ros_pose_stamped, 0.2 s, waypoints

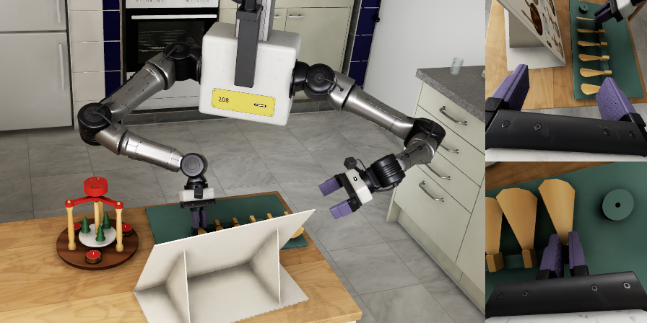R 479 -37 51, 46 26 -85, 48 -88 0, 11. L 485 322 212, 27 -79 -55, -93 -35 5, 94. Base. Camera 1898 264 1101, -86 -12 -50, -18 98 9
right_pose: {position: {x: 0.4793, y: -0.0373, z: 0.0511}, orientation: {x: -0.931, y: -0.239, z: -0.267, w: 0.069}}
right_gripper: {position: 0.0111}
left_pose: {position: {x: 0.4852, y: 0.3224, z: 0.2118}, orientation: {x: 0.729, y: -0.492, z: 0.380, w: 0.287}}
left_gripper: {position: 0.0940}
base: {forward: 0.0000, left: 0.0000, turn_left: 0.000}

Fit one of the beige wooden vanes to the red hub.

right_pose: {position: {x: 0.4793, y: -0.0373, z: 0.0561}, orientation: {x: -0.931, y: -0.239, z: -0.267, w: 0.069}}
right_gripper: {position: 0.0062}
left_pose: {position: {x: 0.4852, y: 0.3226, z: 0.2121}, orientation: {x: 0.729, y: -0.492, z: 0.380, w: 0.287}}
base: {forward: 0.0001, left: 0.0001, turn_left: 0.000}
